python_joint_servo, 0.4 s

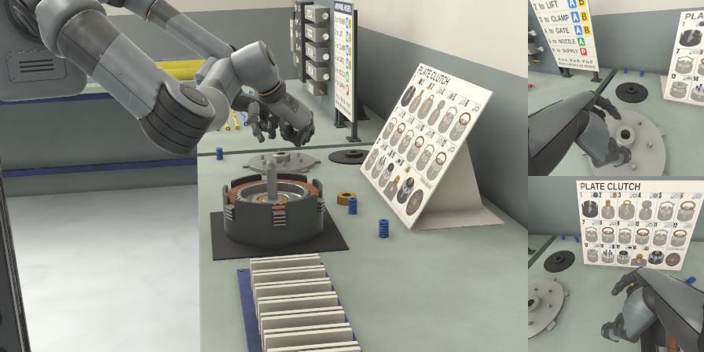R joints 33 44 -53 116 30 -71 108, 548 -30 139, -3 58 -82, 86 -40 -31, 34, tips 16 12 124, 27 81 125, 6 44 75, -13 40 67. L joints 70 75 -100 94 -137 16 -69, 600 248 80, 17 -51 -84, -92 -40 6, 34, tips 17 -12 124, 27 -81 125, 6 -44 75, -13 -40 67. Torso joints 734. Base. Camera 66 -1381 493, 29 91 -29, 95 -31 -4
right.servo_j([0.576, 0.760, -0.931, 2.030, 0.516, -1.242, 1.893])
right.gripper.move(0.034)
right.move_thumb(0.016, 0.012, 0.124)
right.move_index(0.027, 0.081, 0.125)
right.move_middle(0.006, 0.044, 0.075)
right.move_ring(-0.013, 0.040, 0.067)
left.servo_j([1.222, 1.308, -1.739, 1.632, -2.391, 0.281, -1.211])
left.gripper.move(0.034)
left.move_thumb(0.017, -0.012, 0.124)
left.move_index(0.027, -0.081, 0.125)
left.move_middle(0.006, -0.044, 0.075)
left.move_ring(-0.013, -0.040, 0.067)
torso.move(0.734)
base.move(0.000, 0.000, 0.000)

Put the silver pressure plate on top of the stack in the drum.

right.servo_j([0.706, 0.551, -1.073, 1.753, 0.436, -1.012, 1.737])
right.move_index(0.026, 0.081, 0.125)
right.move_ring(-0.013, 0.040, 0.066)
left.servo_j([1.174, 1.260, -1.737, 1.532, -2.385, 0.204, -1.174])
left.move_thumb(0.017, -0.011, 0.124)
left.move_index(0.026, -0.081, 0.125)
